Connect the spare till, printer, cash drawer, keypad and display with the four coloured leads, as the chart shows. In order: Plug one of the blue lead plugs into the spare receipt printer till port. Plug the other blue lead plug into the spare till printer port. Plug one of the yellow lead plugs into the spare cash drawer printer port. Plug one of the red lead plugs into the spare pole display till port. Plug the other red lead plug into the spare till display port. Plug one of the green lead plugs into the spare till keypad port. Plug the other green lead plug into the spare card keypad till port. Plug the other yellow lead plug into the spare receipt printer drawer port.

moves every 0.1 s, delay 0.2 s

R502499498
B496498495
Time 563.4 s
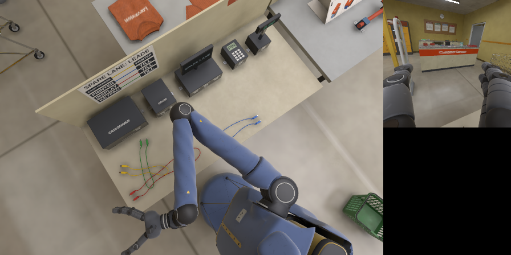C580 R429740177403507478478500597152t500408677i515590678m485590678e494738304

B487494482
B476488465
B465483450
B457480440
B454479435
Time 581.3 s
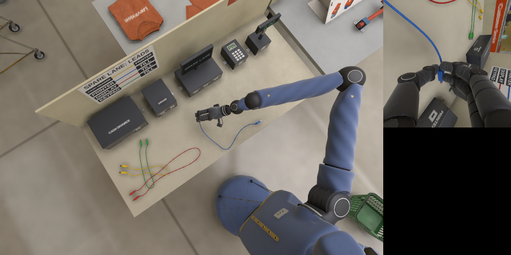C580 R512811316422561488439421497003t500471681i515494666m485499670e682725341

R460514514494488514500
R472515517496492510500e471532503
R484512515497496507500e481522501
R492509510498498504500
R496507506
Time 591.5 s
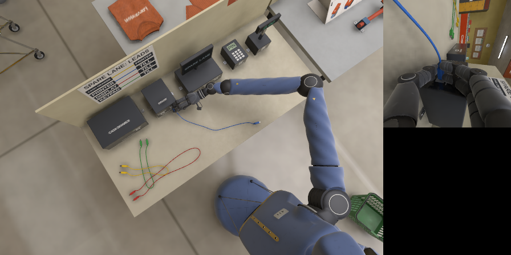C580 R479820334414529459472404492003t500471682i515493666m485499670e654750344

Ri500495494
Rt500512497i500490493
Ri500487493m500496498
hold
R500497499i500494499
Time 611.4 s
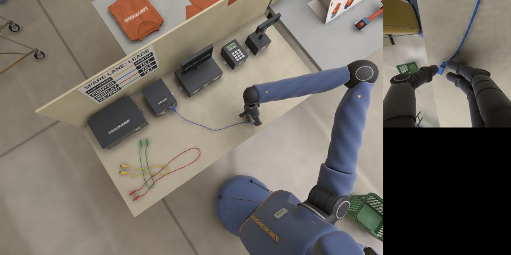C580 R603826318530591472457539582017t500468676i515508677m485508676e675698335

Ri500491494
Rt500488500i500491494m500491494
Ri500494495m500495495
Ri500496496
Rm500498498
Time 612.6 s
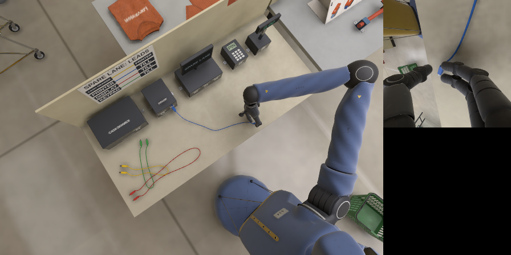C580 R602826318529591470462540584020t500454677i515496667m485496667e675699335

R496498502500511500500
R494498503500507500500
hold
hold
hold
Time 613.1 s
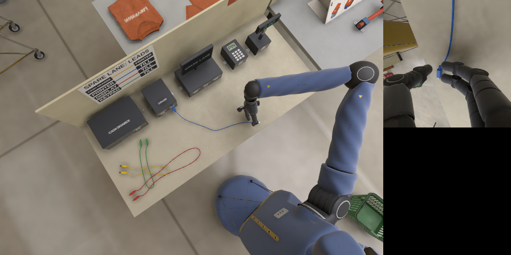C580 R600826320523591465478540589020t500454677i515496667m485496667e679702336

R506502499500501500500
R511505499
R511505498500501500500
R508504498e507503500
R505505497500501500500e505503500
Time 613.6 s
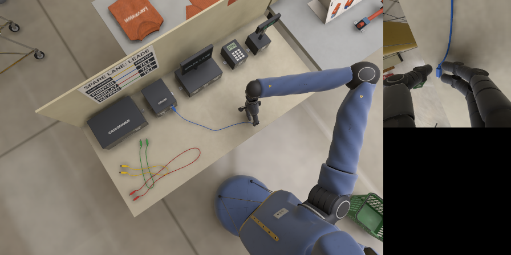C580 R603828320523591465480540589020t500454677i515496667m485496667e681704336

R503505497
R502505496
R501505496
R501505496
R501504497
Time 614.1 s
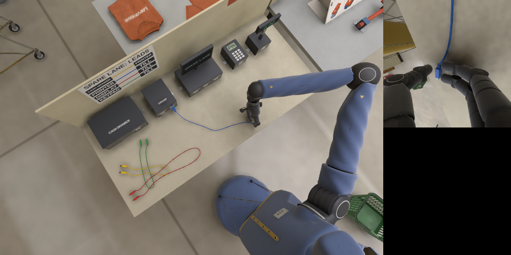C580 R605831319523591464480540589020t500454677i515496667m485496667e684705336

R500502498
R500501498
R500501498i500501501
Ri500502502
Ri500503503
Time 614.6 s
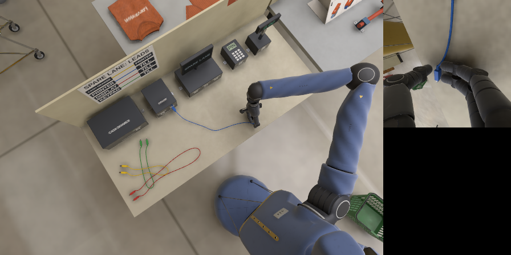C580 R605833318522591464480540590019t500454677i515495666m485496667e684707336

Ri500504504
Ri500506504
R501499498i500507504
R501498498i500507503
R501499499i500507502
R501500499i500505501
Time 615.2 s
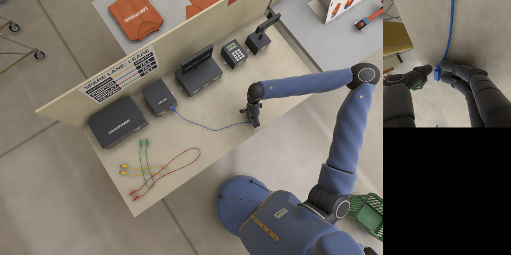C580 R605833318522591464480540590019t500454677i515496668m485496667e684707336

R501501499i500504500
R501502499i500502500
Ri500501500
Ri500501502
Ri500502503
Ri500501504
Rt500512500i500502503
Rt500514502i500501501
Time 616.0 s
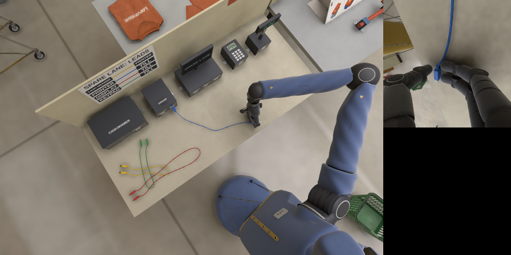C580 R605833319522591465480540590019t500454677i515495666m485496667e684707336

Rt500514502i500499497
Rt500514501i500500496
Rt500515500
Rt500517499i500501497m500499499
Rt500520497i500500499m500497498
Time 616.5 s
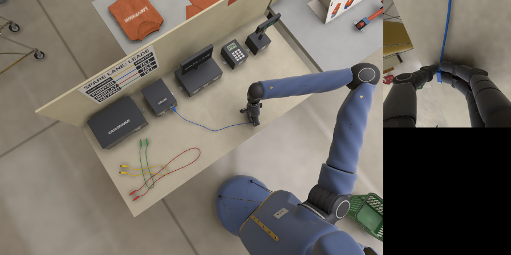C580 R605833319522591464480540590005t500468679i515494664m485497668e684707336

Ri500499500m500494496
Rt500518495i500496501m500490495
Ri500492500m500487493
hold
hold
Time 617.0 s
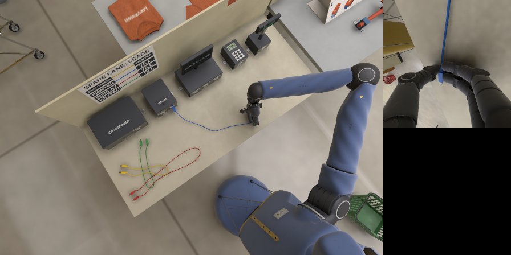C580 R605833318523590464480541589003t500473681i515497666m485500669e684707336

Ri500499498m500495498
Ri500501497m500493496
Ri500502497m500490494
R499495499501499500500i500500496m500487492
R498485500502498501500i500498496m500485491
R496474500505495502500i500495498m500485490e503484495
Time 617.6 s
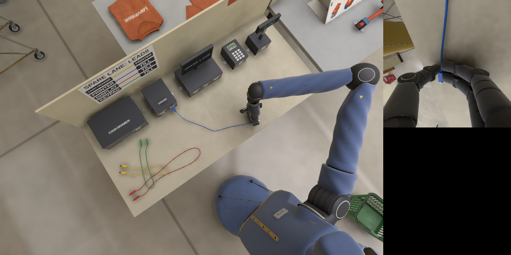C580 R605832318523590464480541589003t500473680i515497666m485500669e684707336

R494466499508492503500e502476492
R489462499511487505500e500472490
R482461501514483507500
R474468504516480509500
R467480506516479510500
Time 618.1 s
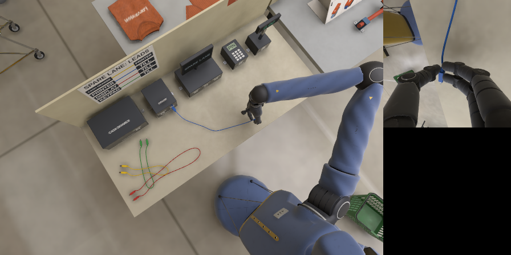C580 R601817320521596481464526589003t500474680i515498666m485500669e685697333

R464489507515478512500
R465494507514478514500e505498498
R467497506513478516500e515506500
R468499506512478517500e524521505
R469501506511478518500e535541510
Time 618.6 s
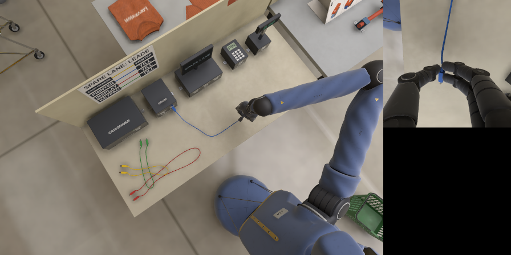C580 R583810325500599513429491570002t500474680i515498666m485500669e683688330

R470503507509479519500
R470503508508479520500
R470502508507478520500
R470501508505478521500
R469502509503478521500
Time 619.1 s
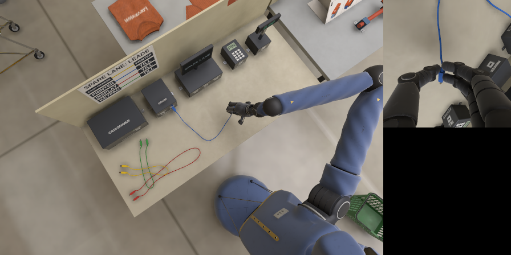C580 R565811330462589523417456533002t500474680i515497666m485500669e697704333

R468502511501478522500e538545495
R467502512500477522500e528539496
R466503513499477523500e515533499
R465504515497478523500
R463506519495479522500
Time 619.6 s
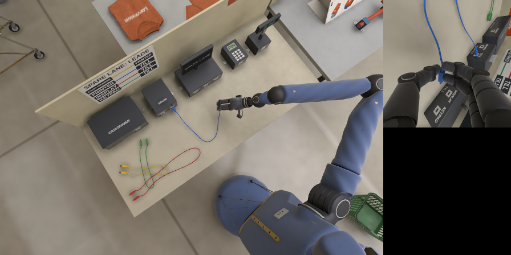C580 R546812335427568502432427498002t500474680i515497666m485500669e714725332

R463510522494479520500
R468513523494481517500e461523515
R475515522495486514500e462524513
R483512518496491510500e471522509
R490509513498494506500
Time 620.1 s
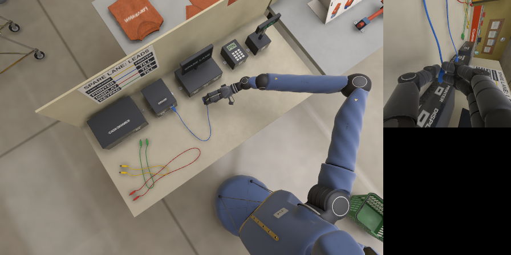C580 R526816345414540468463408486002t500474680i515497666m485500669e701736338

R495506508499497503500
R497503505
hold
R499500500
hold
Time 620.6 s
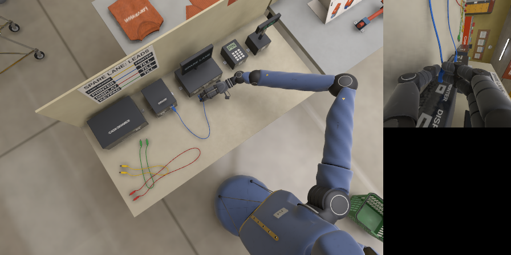C580 R522820351414532460471405487002t500474680i515497666m485500669e691743341

hold
hold
Ri500493495m500494497
Rm500491496
Ri500494496m500488494
Rm500487493
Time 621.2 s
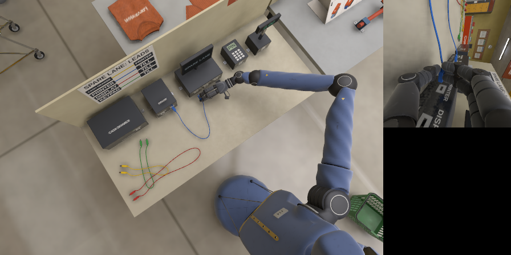C580 R522820351414532460471405487002t500474680i515497666m485500669e691743341

Rm500486492
Rm500485491
hold
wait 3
R500499499501500501500
R499499501501500503500
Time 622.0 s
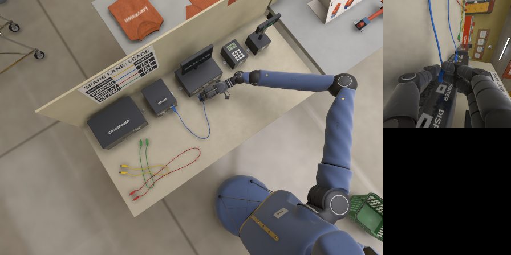C580 R522820351414532460471405487002t500474680i515497665m485500669e691743341

R497500503502500503500
R497501503503500503500
R497500502503499503500
R498500502502499504500
R497499502502500504500
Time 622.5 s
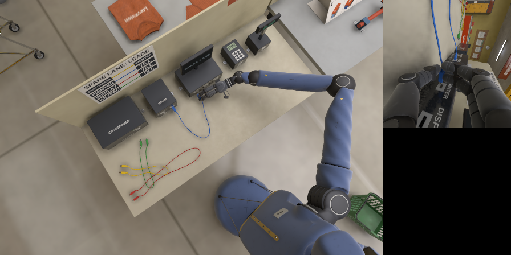C580 R521821353413530461475405483002t500474680i515497665m485500669e690745341

R498499503502500503500
R498498502502500503500
R498499501
R498499501
R498498502
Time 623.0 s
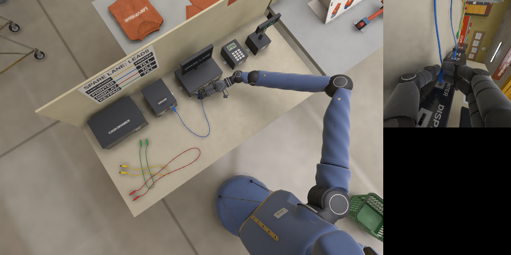C580 R520821355412526461481404480002t500474680i515497665m485500669e689747342

R498498502
R497498503
hold
R500499499
R501498498
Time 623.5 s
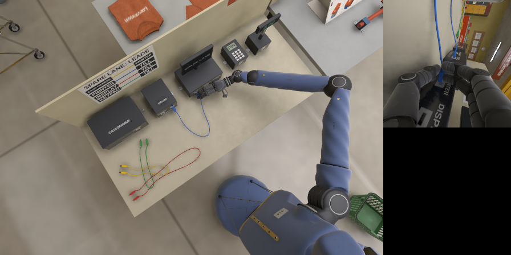C580 R519821356412526461481404480002t500474680i515497665m485500669e687748342

hold
R500498498
hold
hold
hold
hold
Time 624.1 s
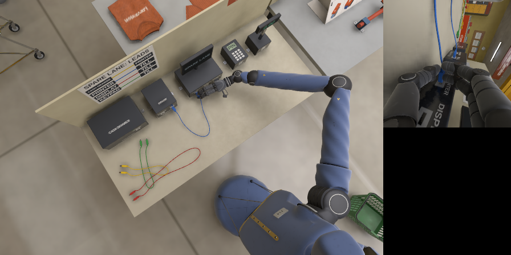C580 R519821356411526461481404480002t500474680i515497665m485500669e688748342

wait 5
R500498499
R498498501500500499500
R497498503499500499500
R496498505498500499500
R496498506499500499500
R496498505500500499500
R496499504i500489493m500493497
R497499504i500486490m500490495
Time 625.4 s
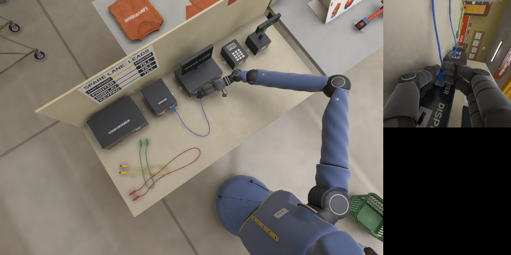C580 R518821357412526460480404482002t500474680i515497665m485500669e686748342

R496499505i500486489m500487493
R495498505i500486489m500485491
R500499499500500500500i500486489
R499499498m500485490
Ri500497499m500495497
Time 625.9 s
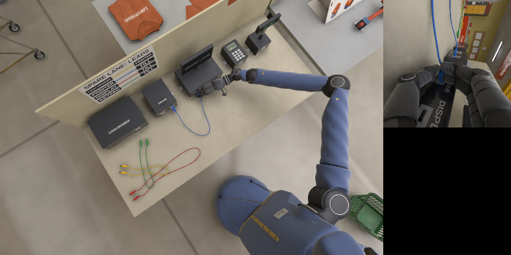C580 R518821358413527460479404482001t500473681i515495663m485500669e685748342

Rm500491495
R499498499m500487494
Rm500487494
hold
R498498498m500486493
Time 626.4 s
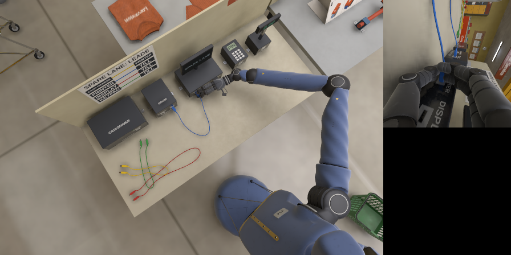C580 R518821358413527460479404482000t500476680i515489661m485502669e686748342

R499498497
hold
hold
Rt500485499i500510508m500508506
R499498497500500500500t500488498i500511508m500511506
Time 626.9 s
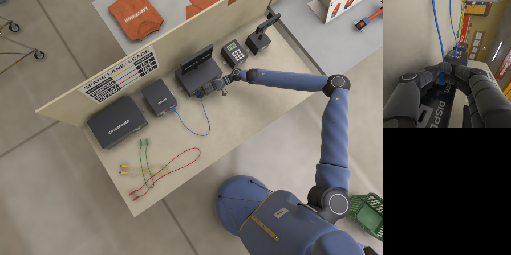C580 R518821357412527460479404482000t500476680i515490661m485502669e686748342

Rt500490497i500511508m500514507
Rt500486498i500511508m500511506
Rt500483499i500516509m500502502
Rt500478500i500517508m500496499
Rt500480501i500517508
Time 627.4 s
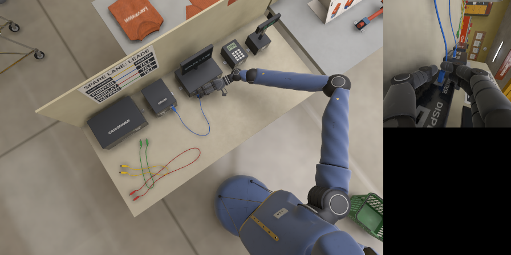C580 R518820357413528460478404481018t500465677i515496667m485516678e686747342

Rt500485503i500517508
Rt500494503i500517507
Rt500506503i500517507
Rt500508502i500515507
Ri500507504
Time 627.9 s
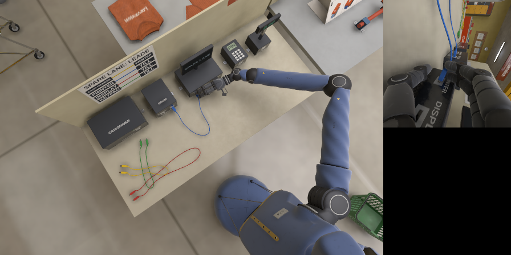C580 R518820357413529460477405481034t500452681i515507672m485511676e686746342

Ri500497502m500497499
Ri500495502
Ri500495501m500499500
hold
hold
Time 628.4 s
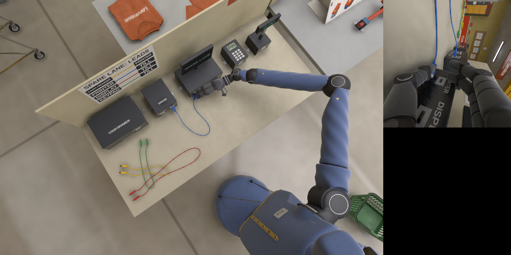C580 R518821357413528460478404482029t500459683i515513679m485509676e686747342

R501498499502501497500
R502498499506501492500
R503496499509500487500
R503494499512500482500m500501501e493472500
R504492499515500479500e489469499
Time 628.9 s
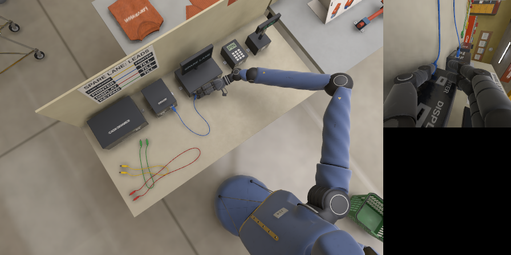C580 R518821357415536462471407477028t500459683i515511679m485509676e686744342

R506490499516500477500m500501501e481462499
R507482497512500482500m500500501e484461497
R508472494507500490500m500500501
R510469483505500494500
R509468471505500494500
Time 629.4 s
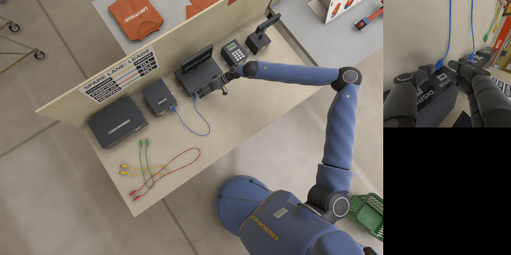C580 R522816357432568474444428459029t500459683i515511679m485511677e682725341

R503480455507500493500
R497495442508499492500e486478497
R493506435509499492500e478480499
R493509435509499492500e471481499
R494510436509499493500e465481498
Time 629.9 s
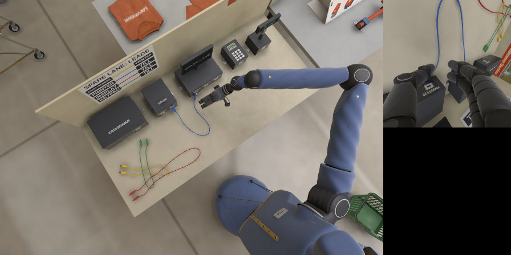C580 R524808336440578483436441451029t500459683i515511679m485511678e683713338

R494511436508499493500e460482498
R495514441507499494500e458487498
R496518450506499495500e459492498
R497520466e470499499
R498519483501500498500e481506501
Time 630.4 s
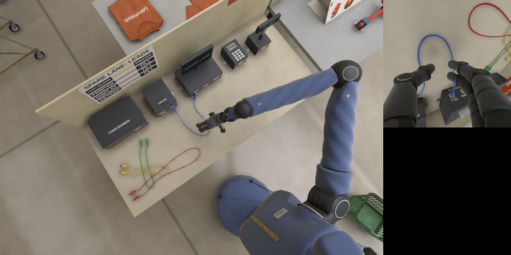C580 R520815304450587495431457442029t500459683i515511679m485511678e663703337

R500512494
R501504499
R501499499
hold
hold
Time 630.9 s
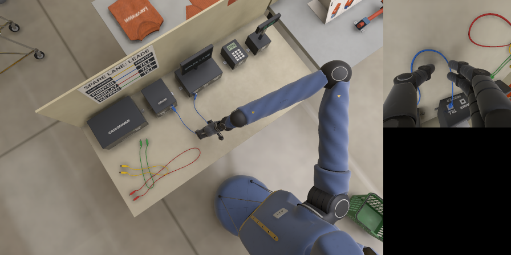C580 R520823297452588497430460441029t500459683i515511679m485511678e653704337

hold
hold
R500500499
R500502499
R500503498
R500503498
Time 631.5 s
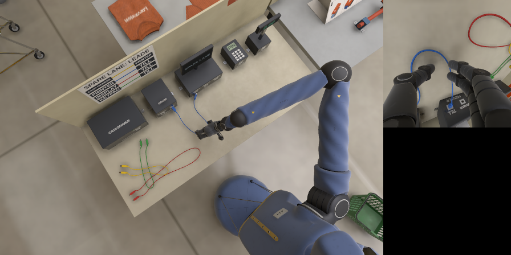C580 R520823297452588497430460441029t500459683i515511679m485511678e653704338

R500503499
R500502499
R500499499
R500498498
hold
hold
